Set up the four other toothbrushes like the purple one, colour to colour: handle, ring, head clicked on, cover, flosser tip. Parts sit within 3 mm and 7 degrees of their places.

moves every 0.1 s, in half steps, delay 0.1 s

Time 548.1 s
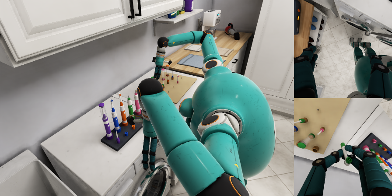C534 R500644524479597494500494400000t500494645i512512647m488503644e587590551 L494626355501600499526501596126t500575645i512426647m488426647e523584288

R438454427490518498500
R439458428489518496500
R438456427490516498500
R438462427492512499500
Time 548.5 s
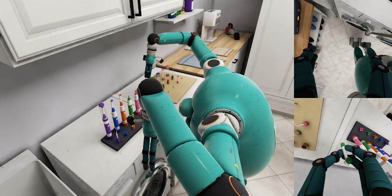C534 R487633508480598491487488402000t500494645i512512647m488503644e566592550 L494626355501600499526501596126t500575645i512426647m488426647e522584288

R436466424494508499500
R434472425497504500500
R434478422e411486451
R434488422
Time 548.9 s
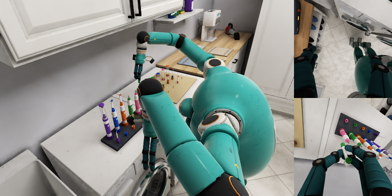C534 R471626489480597489482485403000t500494645i512512647m488503644e540590540 L494626355501600499526501596126t500575645i512426647m488426647e522584288

R438496427
R451510442
R467524460
R482532478
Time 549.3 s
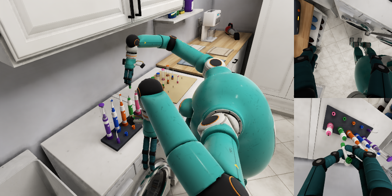C534 R460628476480597489482486403000t500494645i512512647m488503644e527590530 L494626355501600499526501596126t500575645i512426647m488426647e523584288

R491534489
R497526497i500486494m500495498
R500514500
R500506500
